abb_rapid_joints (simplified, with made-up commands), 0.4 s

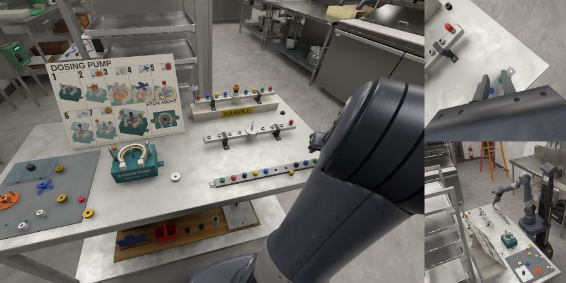R joints 52 15 100 21 37 144, 382 -337 63, 46 -25 -85, -49 -87 -1, 28. Torso joints 372. Base. Camera 20 134 543, 71 -17 -69, -23 -97 0
MoveAbsJ [52.1,15.3,100.5,20.6,36.7,143.9], v10, fine, tool0;
g_MoveTo 27.6;
Set_torso [372.2];
Set_base [0.0,0.0,0.0];

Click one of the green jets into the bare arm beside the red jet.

MoveAbsJ [53.7,14.3,102.4,20.7,36.0,143.5], v50, fine, tool0;
